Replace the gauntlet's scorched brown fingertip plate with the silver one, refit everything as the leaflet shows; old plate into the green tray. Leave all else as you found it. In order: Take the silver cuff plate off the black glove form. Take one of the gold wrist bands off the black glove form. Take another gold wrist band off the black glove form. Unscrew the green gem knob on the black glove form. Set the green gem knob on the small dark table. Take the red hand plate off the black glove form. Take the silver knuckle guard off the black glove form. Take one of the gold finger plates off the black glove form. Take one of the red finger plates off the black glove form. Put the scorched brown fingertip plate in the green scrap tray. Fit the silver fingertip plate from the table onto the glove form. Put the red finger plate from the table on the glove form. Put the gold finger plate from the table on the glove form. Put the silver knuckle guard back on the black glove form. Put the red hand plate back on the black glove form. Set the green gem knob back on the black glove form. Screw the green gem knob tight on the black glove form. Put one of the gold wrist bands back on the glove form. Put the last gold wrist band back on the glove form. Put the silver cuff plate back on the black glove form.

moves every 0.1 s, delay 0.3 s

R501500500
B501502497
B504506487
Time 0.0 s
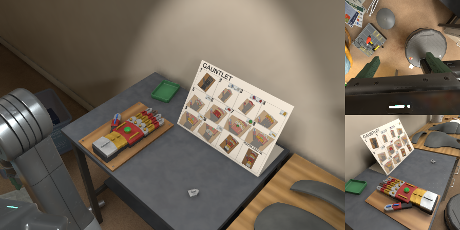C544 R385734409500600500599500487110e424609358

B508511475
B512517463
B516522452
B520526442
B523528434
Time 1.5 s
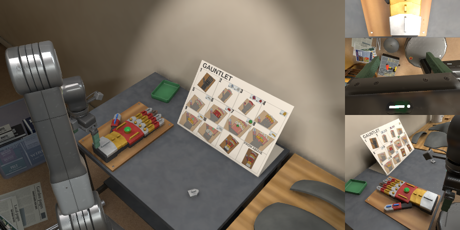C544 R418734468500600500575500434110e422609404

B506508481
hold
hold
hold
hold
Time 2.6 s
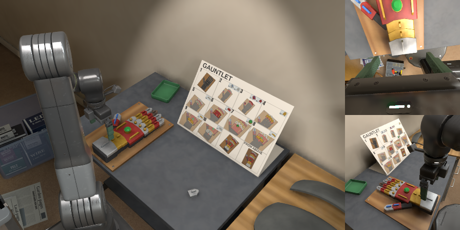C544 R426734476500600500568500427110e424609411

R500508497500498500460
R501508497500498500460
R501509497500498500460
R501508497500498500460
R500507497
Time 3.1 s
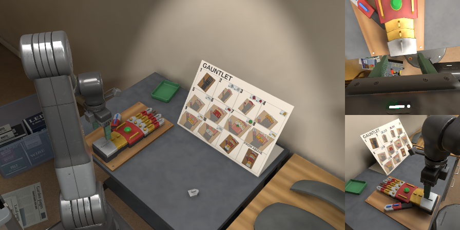C544 R426738474500600500570500429070e423610414

R501506498501499501463
R501504499
R501503499500499500500
hold
hold
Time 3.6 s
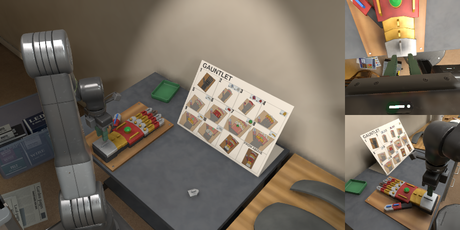C544 R427742474500600500572500431021e423611417

hold
hold
hold
R501499499
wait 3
R500506501
R500513503
R500518503
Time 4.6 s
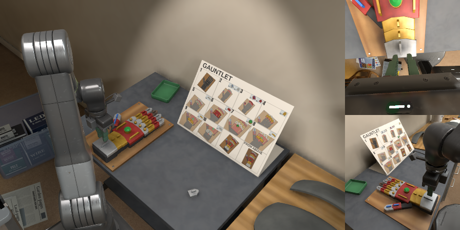C544 R427743473500600500573500431021e423611417

R500519501500501500500
R500517500
R500513499
R500508499
R501505499
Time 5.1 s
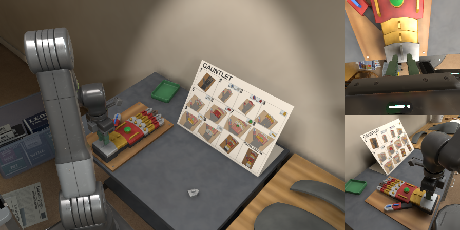C544 R427751475500600500572500431021e421615426

hold
hold
R500499500501500500479
hold
hold
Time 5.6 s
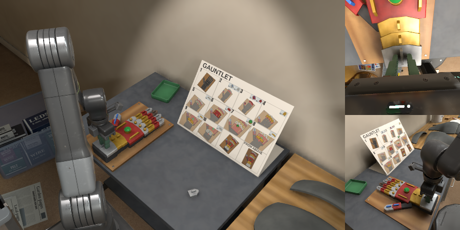C544 R427754475500600500572500431021e420616428

hold
hold
hold
hold
hold
hold
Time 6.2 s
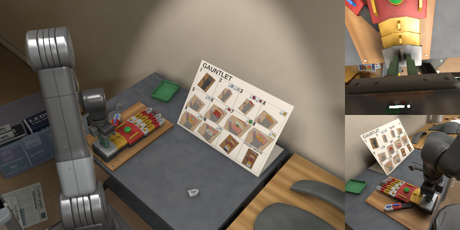C544 R427754475500600500572500431005e420616428

hold
R501493499
R502487498
R507480492
R515478484
R525485474
R533496467
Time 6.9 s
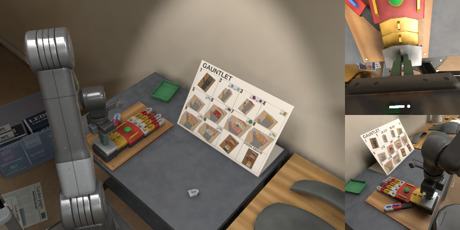C544 R428749474500600500572500431005e422613423

R536506465
R535513465
R532521468
R528529472
R520534480
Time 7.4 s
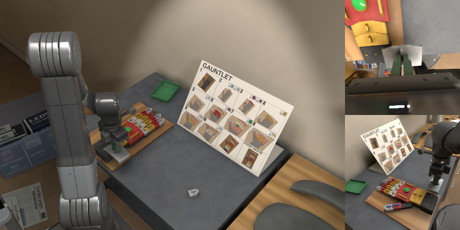C544 R444748457499600501572501431005e430609413

R511534489
R505525495
R501514498500500500510
R500505499500500500509
R500501499
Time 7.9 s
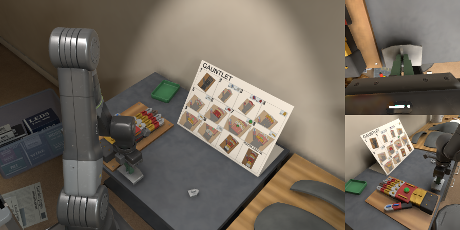C544 R453764448500600500572500431005e435617431

R500500499
hold
hold
hold
hold
R500488501
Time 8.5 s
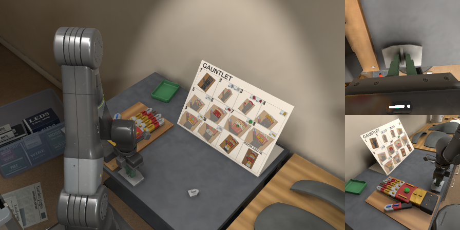C544 R453766448500600500572500431014e436618433

R498475504500500500506
R491467513
R485466524
R480469533
R478474538
R477479540
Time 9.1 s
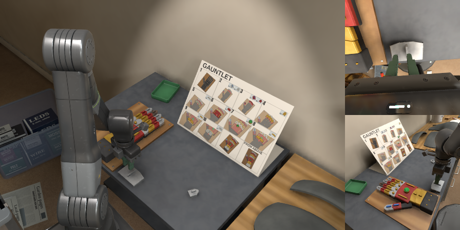C544 R450753454500600500572500431020e432611419

R476484540
R477495538
R481507533
R488521522
R494529511
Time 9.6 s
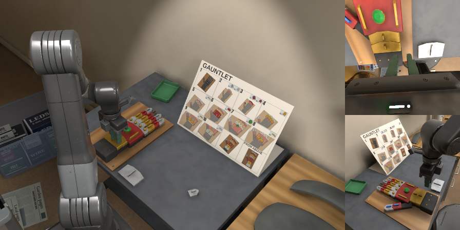C544 R437744475500600500572500431020e427612420

R498524504
R500513500
R500505498
hold
hold
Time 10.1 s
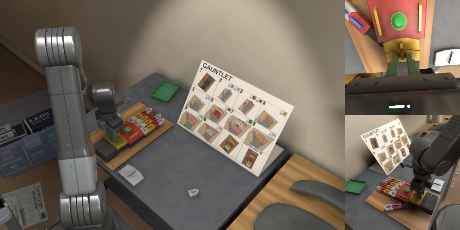C544 R433755482500600500572500431020e424618433

R501499499500500500480
hold
hold
hold
hold
hold
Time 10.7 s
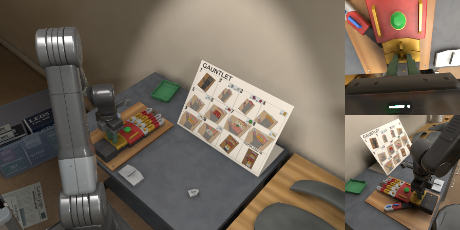C544 R433755482500600500572500431006e424618434

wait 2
R501494499
R502487498
R507481494
R514479489
R525487481
R535499474
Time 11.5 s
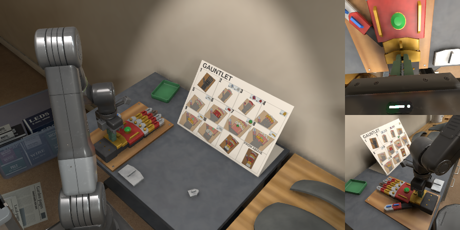C544 R434752481500600500572500431005e425616429

R539508472
R538513472
R536520473
R533525475
R524530482
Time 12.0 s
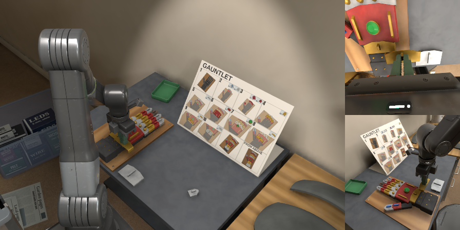C544 R450750470499600500572501431005e433613424

R515530489
R507522495
R502512498500500500510
R499505498500500500509
hold
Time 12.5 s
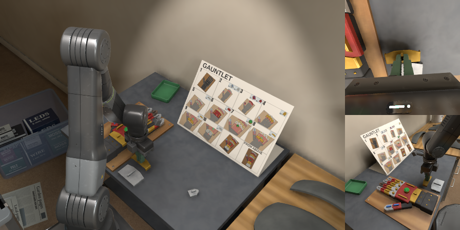C544 R463764460500600500572500431005e442620436

R500500499
hold
hold
hold
hold
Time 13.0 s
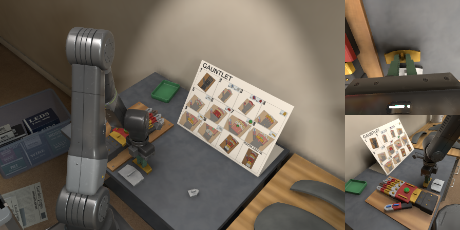C544 R463766460500600500572500431014e442620437

R499489501
R496477504500500500506
R488470512
R479469521
R473471527
R471474529
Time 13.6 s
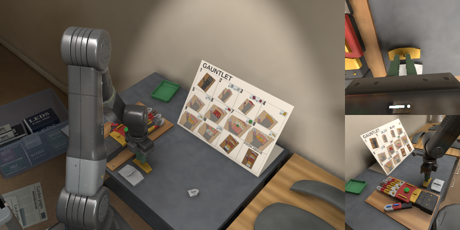C544 R461758463500600500572500431019e439616429

R470477531
R470482532
R472495529
R476508524
R485521516
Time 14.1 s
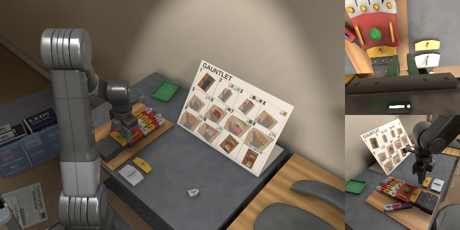C544 R445745479500600500572499431020e430613424

R493528507
R498522502
R500512499
hold
hold
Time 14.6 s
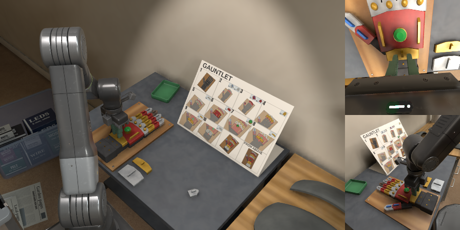C544 R438755487500600499572499431020e426619436

R500500499
R500500499501500500480
hold
hold
hold
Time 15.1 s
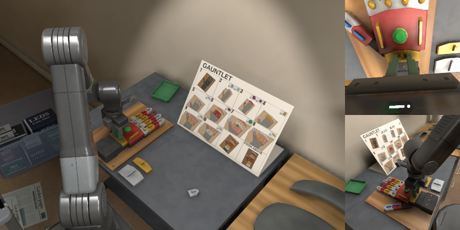C544 R438756487500600500572500431020e426620437

hold
hold
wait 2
R500493499
R502486499
R509479494
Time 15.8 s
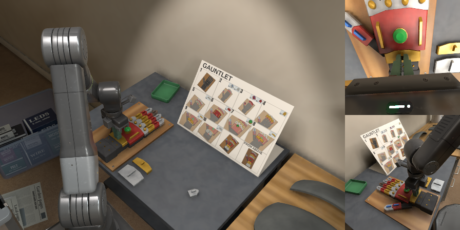C544 R438756487500600500572500431005e426620437

R519477489
R531483483
R540494478
R544504476
R544510475
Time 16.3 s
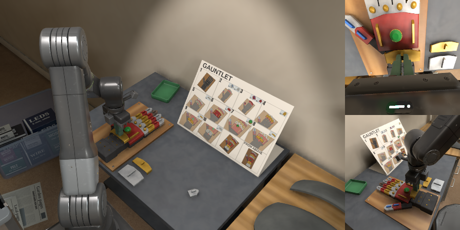C544 R443747484500600501572501431005e430615428

R541519477
R536527480
R525533487
R514534492
R505525496
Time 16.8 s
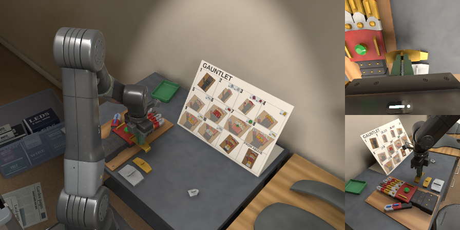C544 R466753472499600500572501431005e442617430

R501514499500500499510
R500505499500500499509
hold
hold
hold
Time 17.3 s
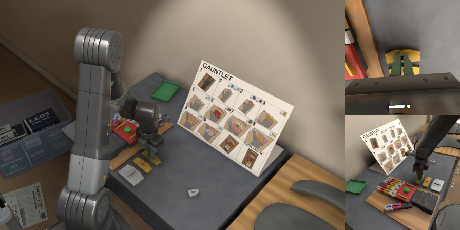C544 R471766469500600500572500431005e446623440

hold
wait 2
R499490499500503500500
R499481501500507500528
R496476504500512500500
R492476508500516501500
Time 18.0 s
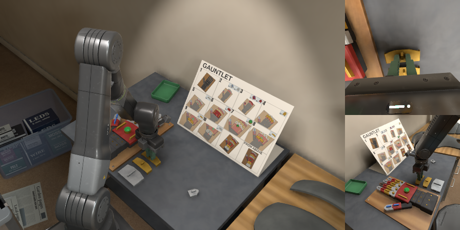C544 R471764469500600500571500429014e446622438

R487479513500518501500
R484483517500519500500
R482487519500518500500
R481491520500518500500
R481494521500519500500
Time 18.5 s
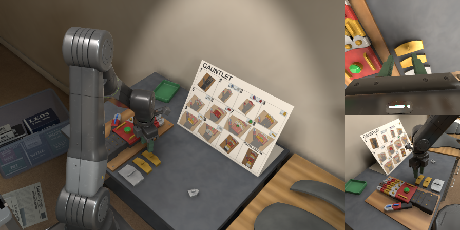C544 R466753475500600500547500412042e441617431

R481496521501519500500
R481497521501518500500
R480498521500518501500
R480499521500518501500
R482500520501517500500
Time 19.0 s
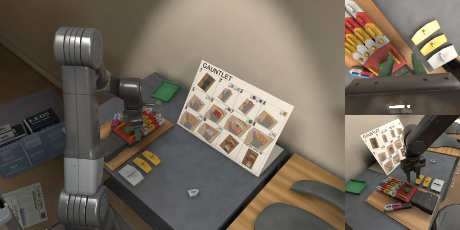C544 R456750486501600500514500401042e435618433

R486501515501514500500
R490502509500510500500
R495502504500505500500
hold
R501499499
